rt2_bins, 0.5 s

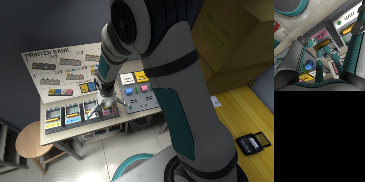R 506 67 87, 0 0 -100, 98 -21 0, 20, tips 0 -18 147, 113 -37 129, 10 15 146, -11 15 147, -113 -36 129. Base. Camera 148 174 815, 44 -34 -83, -49 -87 10

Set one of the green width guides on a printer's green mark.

0 127 80 142 128 128 119 215 128 126 128 128 128 128 129 130 128 126 129 128 128 128 128 128 128 128
